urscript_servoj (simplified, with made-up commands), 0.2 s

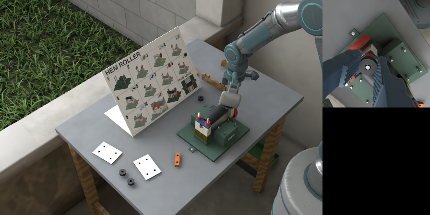R joints 1 23 120 0 37 -40, 484 -10 153, 0 0 -100, -63 78 0, 24. Torso joints 193. Base. Camera -177 817 1189, 56 -42 -72, -62 -78 -3
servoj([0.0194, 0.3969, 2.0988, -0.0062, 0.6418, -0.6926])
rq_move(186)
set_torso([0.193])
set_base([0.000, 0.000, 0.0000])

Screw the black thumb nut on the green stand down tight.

servoj([0.0165, 0.4026, 2.0894, -0.0064, 0.6475, -0.4713])
rq_move(255)
set_base([0.000, 0.000, -0.0001])
